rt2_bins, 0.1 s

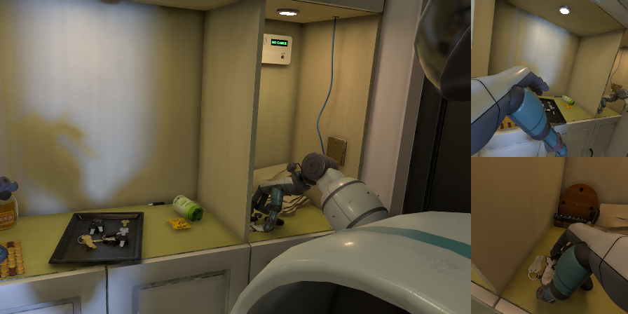R 861 -382 1058, 4 45 -89, 100 -7 1, 53, tips 21 8 153, 21 108 155, 9 55 93. L 674 312 1258, 8 -83 -55, -89 19 -42, 119, tips 21 14 152, 30 -130 154, 6 -130 154. Camera -22 355 1516, 79 -57 -22, -57 -82 6

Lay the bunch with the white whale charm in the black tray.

0 128 128 126 128 128 128 141 128 128 128 128 128 128 128 128 128 128 128 128 128 128 128 0 128 128 128 128 128 128 128 128 128
